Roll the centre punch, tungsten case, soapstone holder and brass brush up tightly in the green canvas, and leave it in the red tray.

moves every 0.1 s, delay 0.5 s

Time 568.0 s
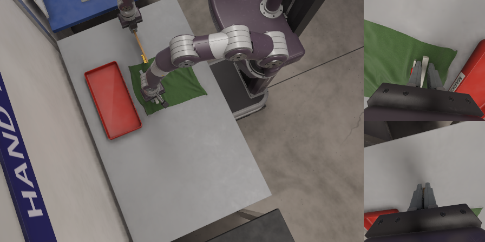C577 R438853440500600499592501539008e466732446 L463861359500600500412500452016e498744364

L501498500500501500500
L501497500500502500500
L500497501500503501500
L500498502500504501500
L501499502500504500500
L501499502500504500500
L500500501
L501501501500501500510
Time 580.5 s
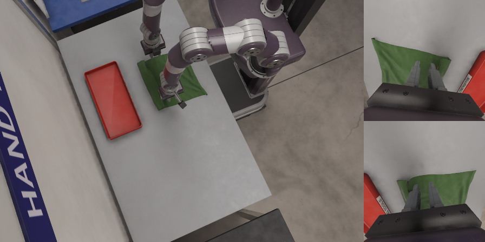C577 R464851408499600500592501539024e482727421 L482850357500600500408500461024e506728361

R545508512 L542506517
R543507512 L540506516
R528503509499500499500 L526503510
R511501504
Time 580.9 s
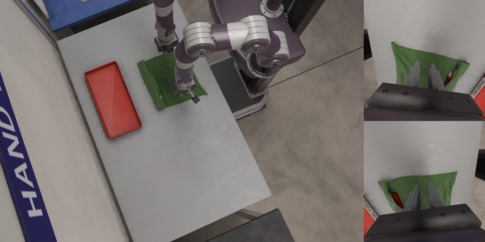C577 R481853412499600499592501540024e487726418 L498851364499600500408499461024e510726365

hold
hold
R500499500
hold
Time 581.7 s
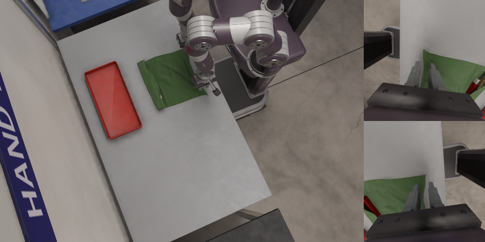C577 R501856419499600499592501539024e495730411 L517855371499600500408500461024e511728371

R500512501 L500512500
R501509501 L502509501
R501506501 L501506501
hold
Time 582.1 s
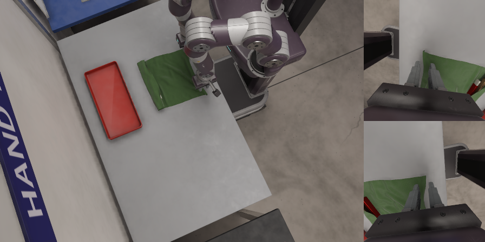C577 R501857419500600499592501539024e494731411 L517857371500600500408500461024e509730370

hold
hold
hold
R501501501 L501501500
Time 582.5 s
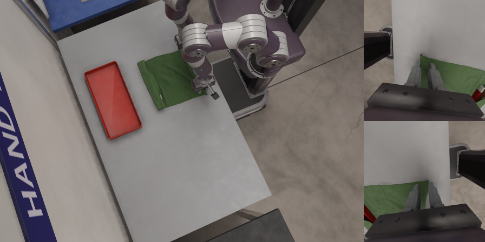C577 R499862420500600499592500539024e491737411 L516862370500600500408500461024e508736369

R501503501 L501503500
R501504500 L501503500
R501503500 L500502501
R500502500 L501502501
R500503500
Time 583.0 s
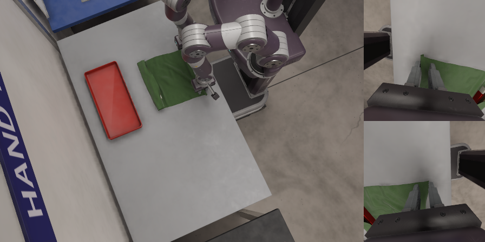C577 R499863420500600499592501539024e491738410 L516863370500600500408500461024e507737369

L501502500
hold
hold
R500503500500500500490 L501502500500500499490
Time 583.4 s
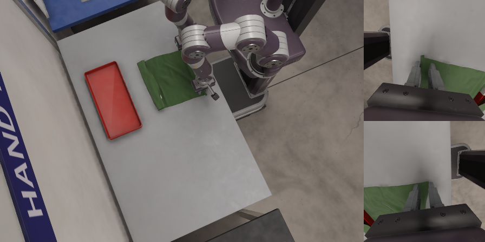C577 R499865420500600500592500539024e491739410 L516864370500600500408500461024e507738369

R500503500500500500490 L501502500500500499490
R501503500500500500492 L501502500500500500490
R501503500499500500493 L501502501500500500493
R501503500499500500495 L501502501500500500493
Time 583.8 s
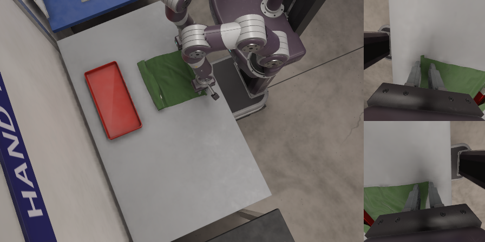C577 R499864420500600500592501539024e491739410 L516864370499600500408499461024e507738369

L501502500500500500493
hold
hold
L502502500501500499495
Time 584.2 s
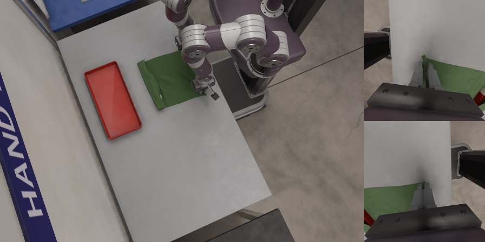C577 R499864420499600500592501539005e491739410 L516864370499600500408499461014e507738369

hold
hold
hold
hold
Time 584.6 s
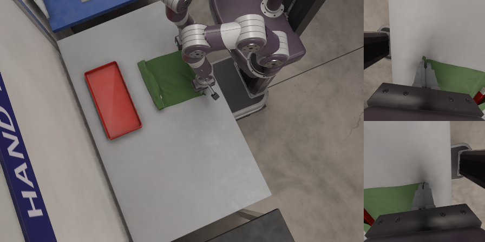C577 R499864420499600499592501539002e491739410 L516864370499600500408499461005e507738369

hold
hold
hold
L500502500
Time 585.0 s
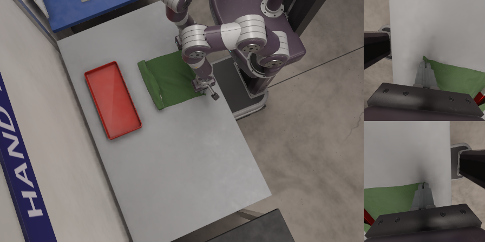C577 R499864420499600499592501539002e491739410 L516864370500600500408500461002e507738369

hold
hold
hold
hold
hold
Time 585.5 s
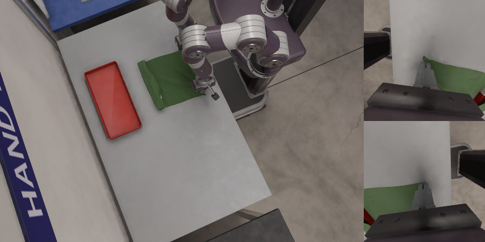C577 R500864420499600499592501539002e491739410 L516864370500600500408500461002e507738369

hold
hold
hold
hold
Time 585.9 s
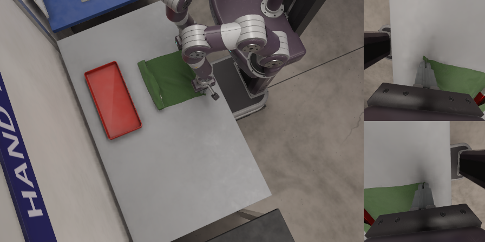C577 R499865420499600499592501539002e491739410 L516864370500600500408500461002e507738369

hold
hold
hold
hold
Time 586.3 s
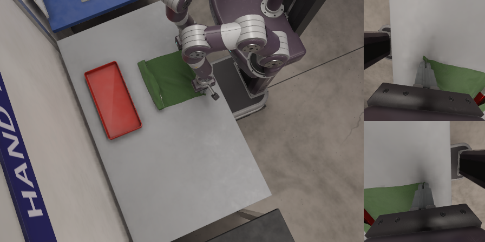C577 R499865420499600499592501539002e491739410 L516864370500600500408500461002e507738369

hold
hold
hold
hold
hold
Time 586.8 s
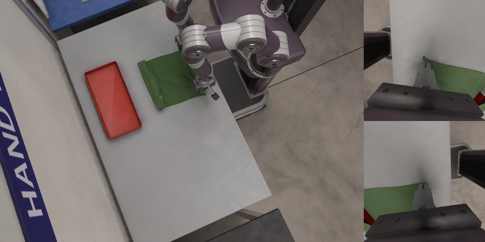C577 R499865420499600499592501539002e491739410 L516864370500600500408500461002e507738369

hold
hold
hold
hold
hold
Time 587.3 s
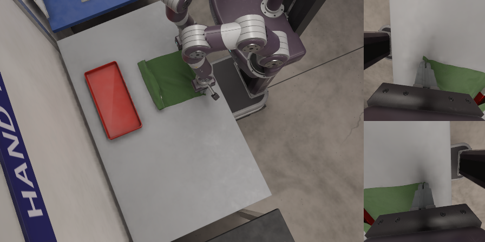C577 R499865420499600499592501539002e491739410 L516864370500600500408500461002e507738369

hold
hold
hold
hold
hold
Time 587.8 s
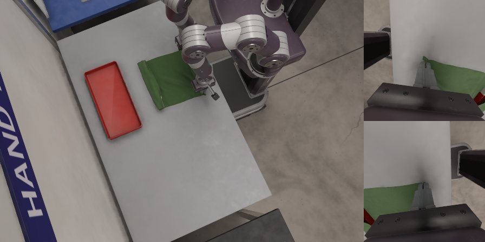C577 R499865420499600499592501539002e491739410 L516864370500600500408500461002e507738369

hold
hold
hold
hold
